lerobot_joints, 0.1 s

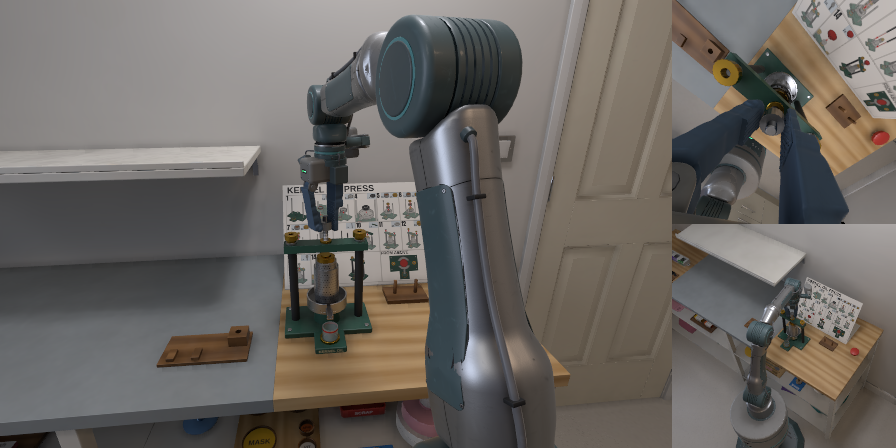R joints -13 15 85 0 79 165, 540 118 248, 0 0 -100, 47 -88 0, 26. Torso joints 71. Base. Camera -180 167 515, 93 -8 -35, -9 -100 -1
{"j1.pos": -12.9, "j2.pos": 15.2, "j3.pos": 85.4, "j4.pos": 0.2, "j5.pos": 79.3, "j6.pos": 164.8, "grip.pos": 29, "t1.pos": 70.9, "forward.pos": 0.0, "left.pos": 0.0, "turn_left.pos": 0.0}

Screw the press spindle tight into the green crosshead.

{"j1.pos": -13.1, "j2.pos": 15.5, "j3.pos": 84.8, "j4.pos": -0.2, "j5.pos": 79.2, "j6.pos": 155.7, "grip.pos": 46, "t1.pos": 71.0, "forward.pos": 0.0, "left.pos": 0.1, "turn_left.pos": 0.0}
